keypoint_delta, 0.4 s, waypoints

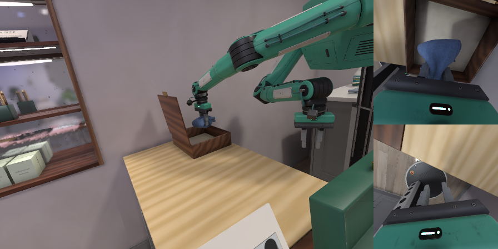R 426 320 587, 0 100 1, -89 -1 46, 32. L 64 292 955, 1 100 0, -48 0 88, 29. Base. Camera 434, -4 29 96, 99 14 0

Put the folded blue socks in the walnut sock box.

R500500500 L499572503502500496498500504 B500500500
